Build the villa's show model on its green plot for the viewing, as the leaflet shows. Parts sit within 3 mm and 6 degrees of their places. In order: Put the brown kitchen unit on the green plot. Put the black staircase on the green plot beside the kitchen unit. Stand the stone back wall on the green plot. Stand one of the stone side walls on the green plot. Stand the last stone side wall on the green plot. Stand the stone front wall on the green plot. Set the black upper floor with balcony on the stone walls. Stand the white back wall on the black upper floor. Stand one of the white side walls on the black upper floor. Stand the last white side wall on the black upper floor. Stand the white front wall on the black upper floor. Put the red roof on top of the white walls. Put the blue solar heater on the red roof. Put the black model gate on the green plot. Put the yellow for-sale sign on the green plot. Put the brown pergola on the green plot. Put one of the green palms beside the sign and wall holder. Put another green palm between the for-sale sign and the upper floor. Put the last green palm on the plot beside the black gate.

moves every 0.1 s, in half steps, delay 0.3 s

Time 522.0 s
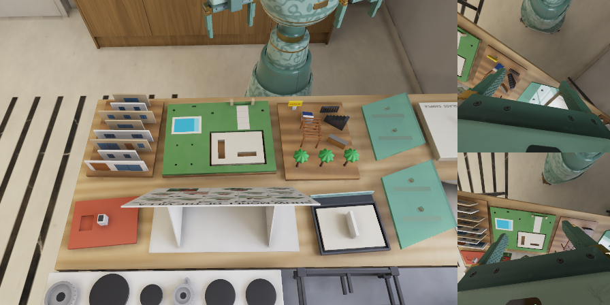C560 R497645433500600499592501539110e450559478 L590651449501600500592499540110e653577478

hold
R500500500500502500500
R496502498499508498500
R491506497499520496500e484520509
R487512495500532493500e472538509
R483520492500542493500e467550508
R484530491502550492500e466562507
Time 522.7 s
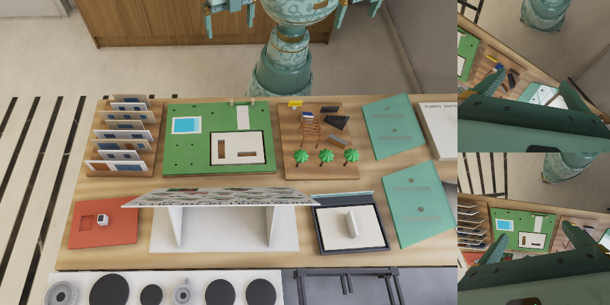C560 R496646433501600499595499532110e448560479 L590651449501600500592499540110e653577478

R489538491505558489500e467574501
R497544488508562490500e471580493 L501498502
R507550485510564493500e476588480
R517554486511562495500e487588470
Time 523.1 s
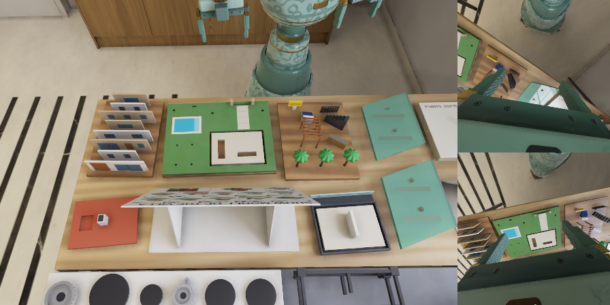C560 R493651431507600499600493501110e443570480 L590651449501600500592499540110e653577478

R528552484511558498500e495580465
R534548482511554502500e506572452
R537544480509550506500e515558444
R539536478507544510500e524544443
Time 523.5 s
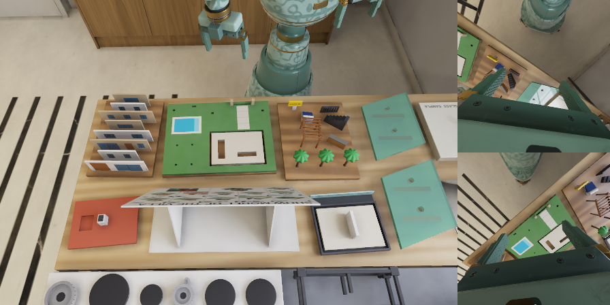C560 R496664427514599502585489449110e438593474 L590651449501600500592499540110e653577478

R534528479503538512500
R529520478501534512500
R521512478498528511500e523518460
R516508481495520511500e522500465 Le498498501
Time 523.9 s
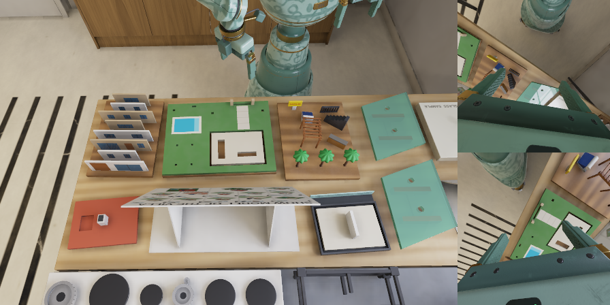C560 R504672422509600504565497424110e441602464 L590651449501600500592499540110e653577478

R513504487496514508500e515492473
R505500494498508504500
R502500499
hold
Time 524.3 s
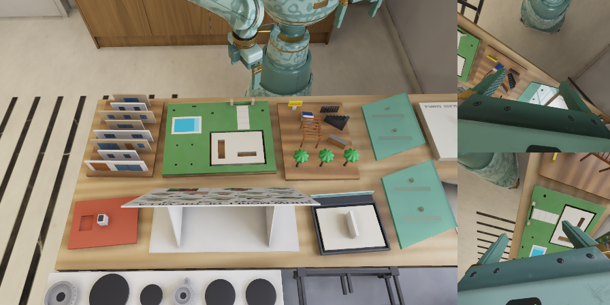C560 R508675417501600501548500413110e447605454 L590651450501600500592499540110e653577478

hold
hold
hold
B502498497
B506494491
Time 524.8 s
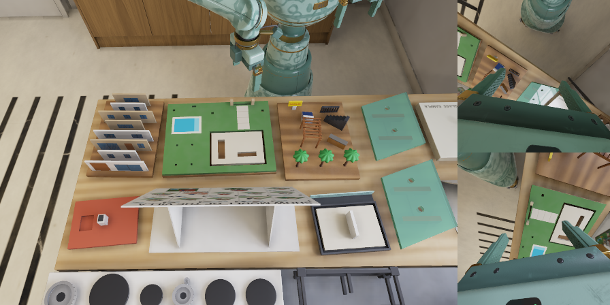C560 R509675417500600500547500412110e447606453 L590651449501600500592499540110e653577478

B509489484
B513484478
B516480473
B519476468
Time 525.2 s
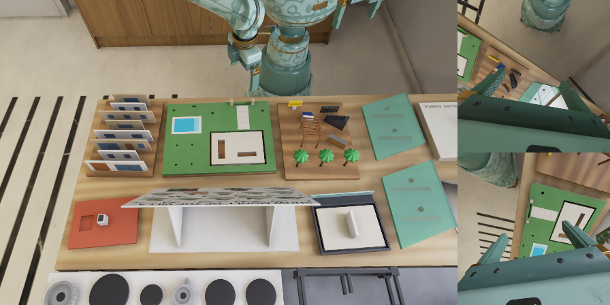C560 R506674416500600500546500411110e446606453 L588651447500600500592500538110e652577476

B522473464
B524471460
B525469456
B526467454
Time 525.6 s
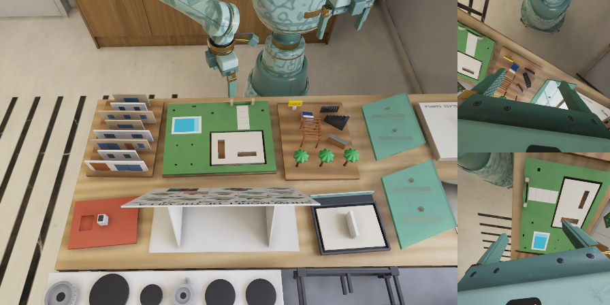C560 R487675410500600500536500407110e430606454 L572651432500600500596499529110e637577453

B527465453
B528465453
B528465453
B526467455
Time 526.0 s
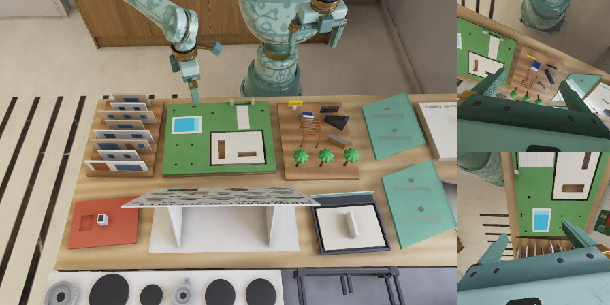C560 R461675406500600500523500403110e411606457 L548651416501600500599499515110e616577427

B524469458
B523472461
B521475465
B518478469
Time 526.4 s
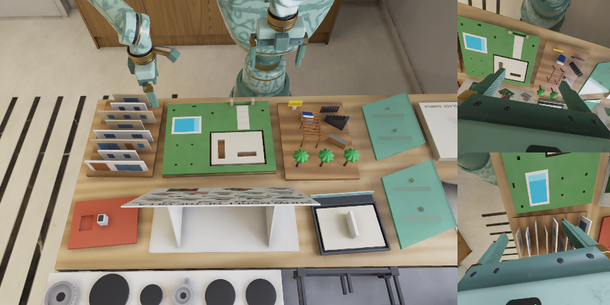C560 R434675405501600500509500400110e392606462 L522651402501600500600499501110e591577404

B515481474
B512485480
B509490486
B505495493
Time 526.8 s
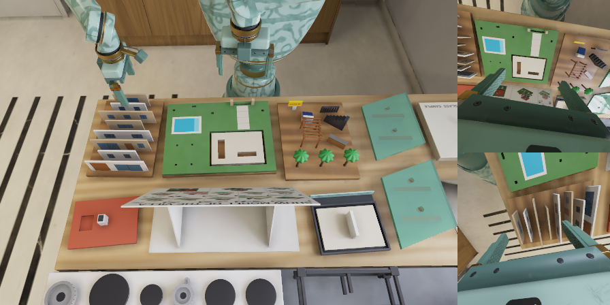C560 R416675406501600500499500400110e380606468 L503651395501600500600499491110e572577391

hold
hold
hold
hold
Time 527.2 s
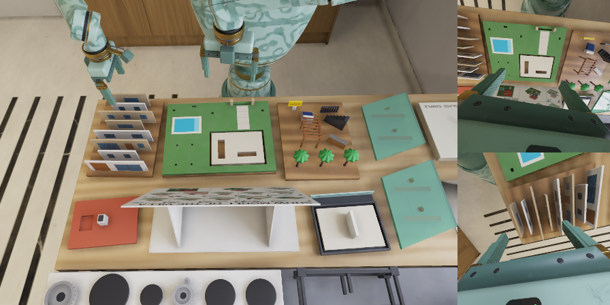C560 R411675407501600500497500400110e377606469 L498651394501600500599499488110e567577387

hold
L507492500500500500460
L516486499500498500460
L538496496500494500460
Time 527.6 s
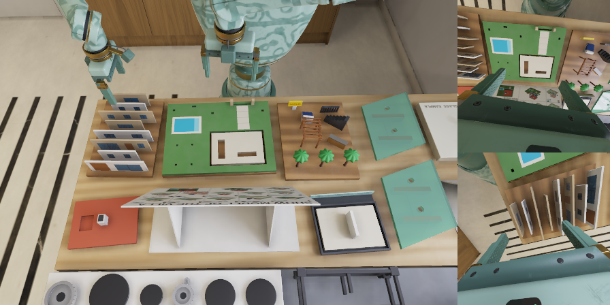C560 R411675407500600500497500400110e377606469 L498651394501600500599499488110e567577387

L562510491500490500460
L580526486500478500500
L589538488500468500500
L591544488500464500500
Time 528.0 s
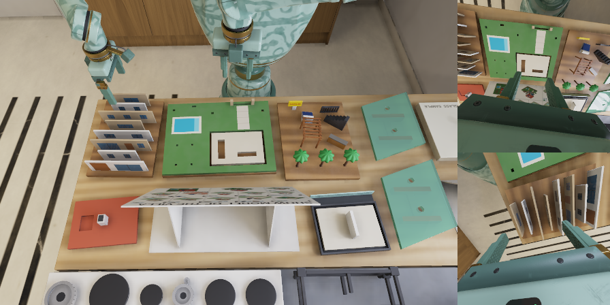C560 R411675407501600500497500400110e377606469 L504650393501600500600499492037e571576387

L590546487500464500500
L587548486502464499500
L587548486501462497500
L590548487499462498500
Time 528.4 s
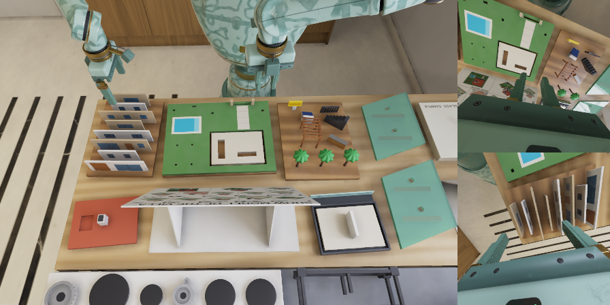C560 R411675407501600500497500400110e377606469 L526660390500600500598500519030e595582388

L590548487500462500500
L590548487500462500500
L590550487499462498500
L587548486499464498500
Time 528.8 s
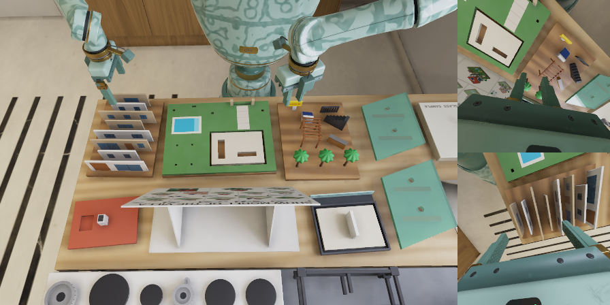C560 R411675407501600500497500400110e377606469 L546671387500600500588500547030e612589393

L586550487500464500500
L586552487500462500500
L583554487499464498500e550540548
L571554487499474498500e537540540
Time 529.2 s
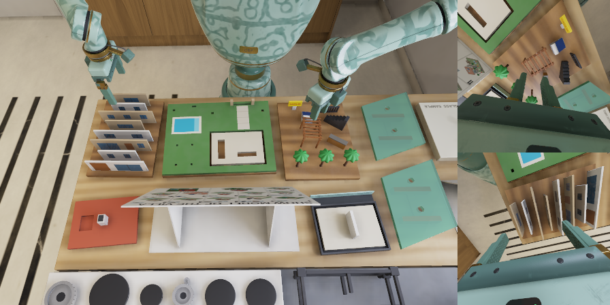C560 R411675407501600500497500400110e377606469 L566683384500600500571500570030e628596403

L555550491499484498500e524528527
L533538495e512516514
L515526497500498500500e501510502
L504514499
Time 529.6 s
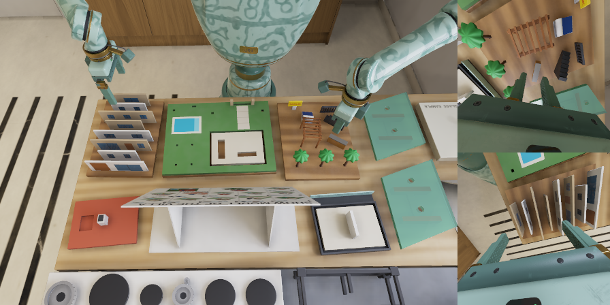C560 R411675407500600500497500400110e377606469 L581693382500600500556500583030e635603411

hold
hold
hold
hold
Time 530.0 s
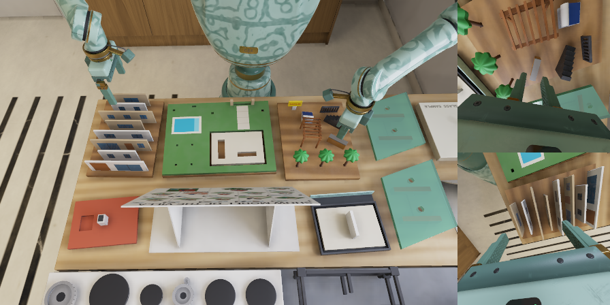C560 R411675407500600500497500400110e377606469 L584699381500600500554500584030e636606412

L502512503
L503528505
L502546503
L500554500
L498548501
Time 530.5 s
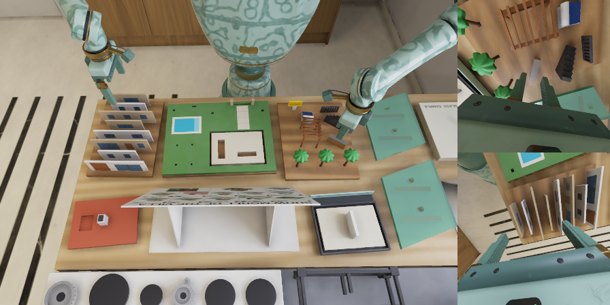C560 R411675407500600500497500400110e377606469 L584702382500600501555499584030e636607412

L498534501
L501518502
L501508502
hold
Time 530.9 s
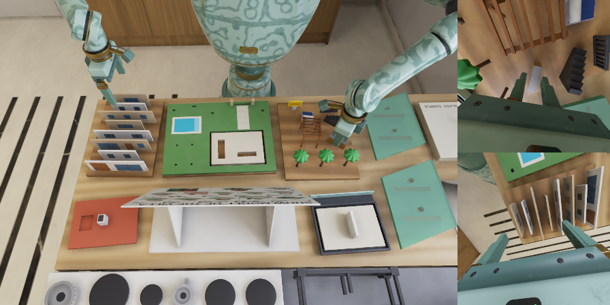C560 R411675407500600500497500400110e377606469 L584712382501600501555499584030e633612409

hold
L500498500500500500470
hold
hold
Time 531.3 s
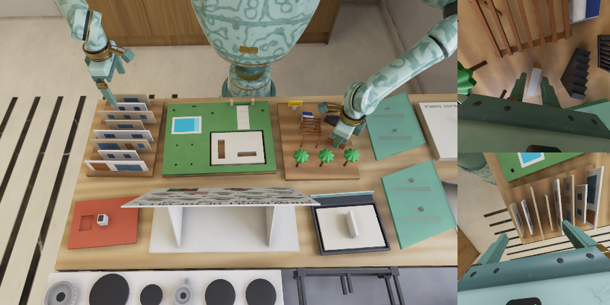C560 R411675407500600500497500400110e377606469 L584713382500600500555499584030e633613409

hold
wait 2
L500488500
L500472500
L498448501499496498500
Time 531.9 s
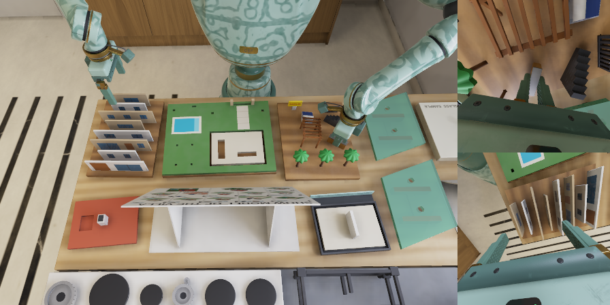C560 R411675407500600500497500400110e377606469 L584713382500600500555499584015e633613409

L493428500499492498500
L482416498500486500500
L469414497503480501500e497464495
L451440495503480501500
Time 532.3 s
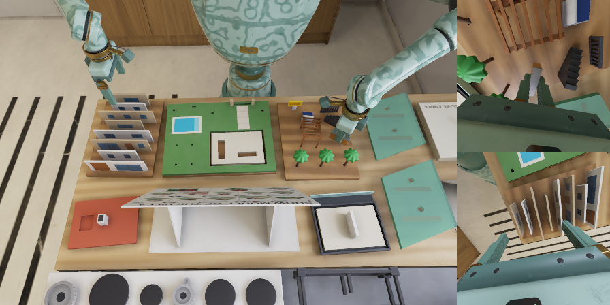C560 R411675407500600500497500400110e377606469 L584705382501600500553500585015e635610411

L433470490500482500500
L416494487500480500500
L402508485500476500500
L396514486500476500500
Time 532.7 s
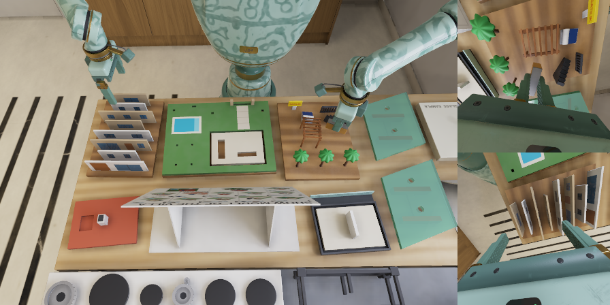C560 R411675407500600500497500400110e377606469 L573689380501600500539500592015e632603407

L393514486499476503500
L395514485499476503500
L398514485498476501500
L396514486498476501500
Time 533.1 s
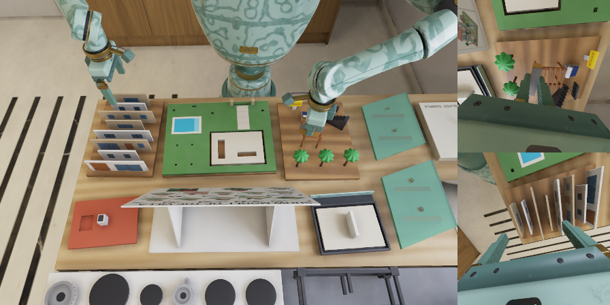C560 R411675407500600500497500400110e377606469 L553691377502600501523499597015e618606396

L398516485498478501500
L401520486498480501500
L408526486498484501500
L430542490
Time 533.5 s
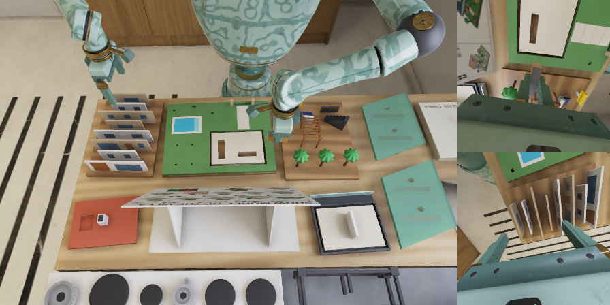C560 R411675407500600500497500400110e377606469 L528695373501600501503499600015e593613385

L457556493
L481548496
L496532498
L502516499
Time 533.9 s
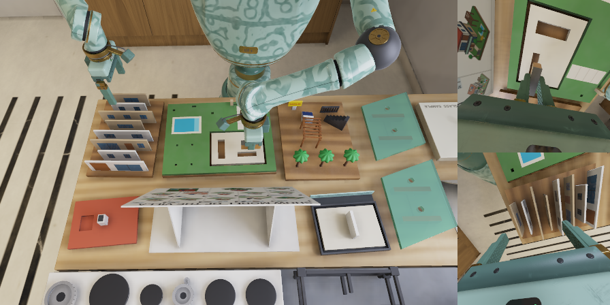C560 R411675407500600500497500400110e377606469 L511704371501600501496499600015e576621385

hold
hold
hold
hold
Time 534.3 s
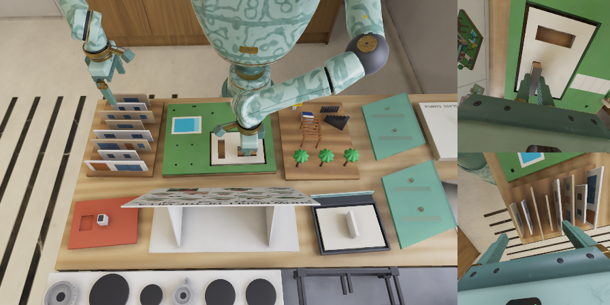C560 R411675407500600500497500400110e377606469 L511708371501600500496500600015e574624385

L503500501
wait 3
L500502500
L500506500
L501508502
L501508502
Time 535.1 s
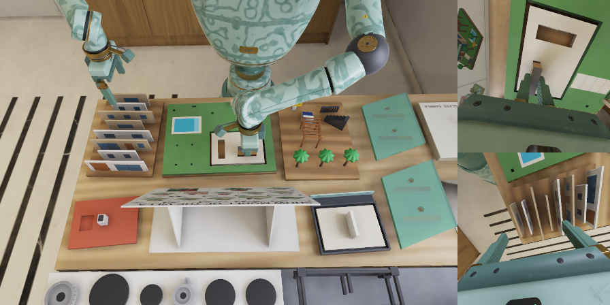C560 R411675407500600500497500400110e377606469 L511709371501600500496500600015e575624385

L500510500
L500510500
L500508500
L500508500
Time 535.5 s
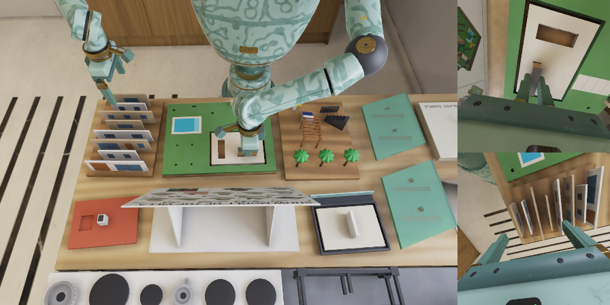C560 R411675407500600500497500400110e377606469 L511711371501600500496500600015e574626386

L500508500
hold
hold
hold
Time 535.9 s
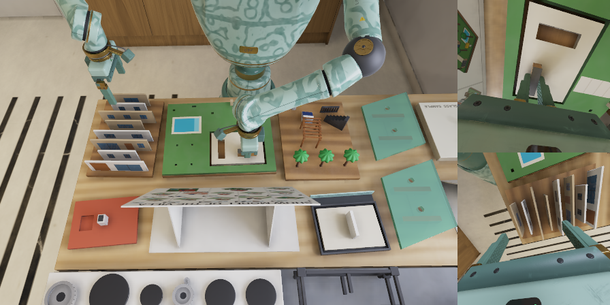C560 R411675407500600500497500400110e377606469 L511713371501600500496500600015e574627386

L500500500500500500515
hold
hold
hold
L501494502
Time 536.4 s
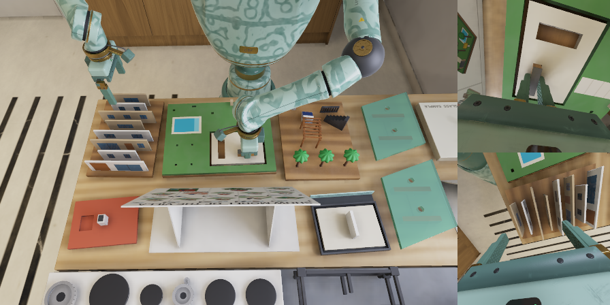C560 R411675407500600500497500400110e377606469 L511713371501600500496500600031e574627386

L501482502
L503466501
L507444503
L523434509500504500500
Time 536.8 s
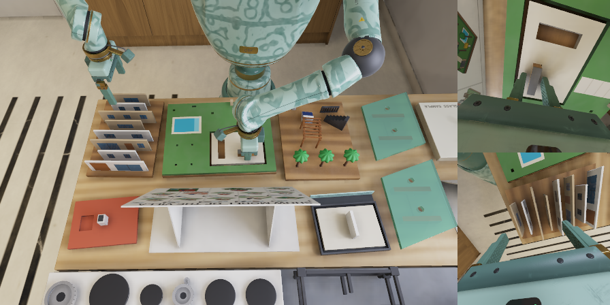C560 R411675407500600500497500400110e377606469 L511712371501600500496500600030e574626386

L552440520500512500500
L578454529500518500500
L594470535502524499500
L601482537502526499506
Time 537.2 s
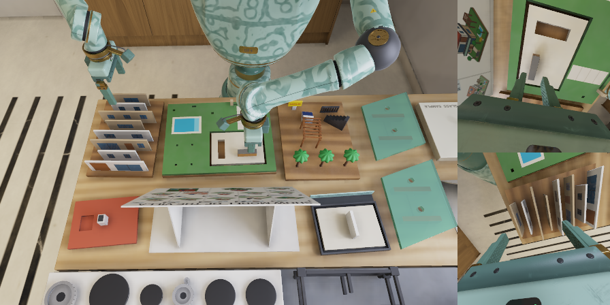C560 R411675407501600500497500400110e377606469 L517699373501600500500500600030e583617384

L604492538502528499500
L605496540502528499500
L606496541502528499500
L605498540502528499500
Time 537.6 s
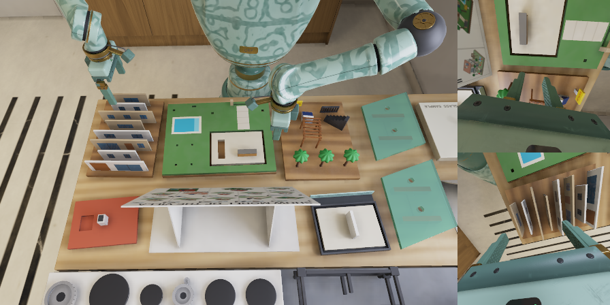C560 R411675407501600500497500400110e377606469 L538694381500600500519500598036e604610388

L606498538502528499500
L604500538501526497500
L605502540501526497500
L601508537500526500500e580502595
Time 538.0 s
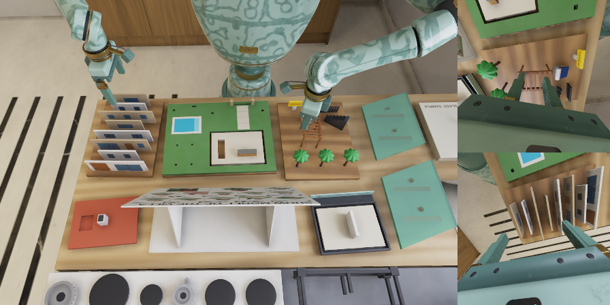C560 R411675407501600500497500400110e377606469 L561693389500600500540500592036e625606400

L591516534500520500500e568520599
L572522528501514497500e546520578
L546522517e521510541
L519518506
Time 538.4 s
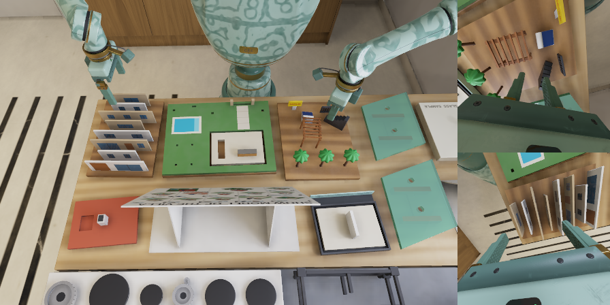C560 R411675407501600500497500400110e377606469 L582695398500600500555500583036e642606421

L507510503
hold
hold
hold
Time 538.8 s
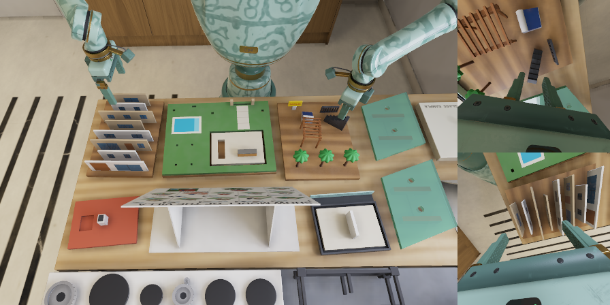C560 R411675407500600500497500400110e377605469 L589699400501600500558499581036e645608426

hold
hold
L497500499
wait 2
L500510500
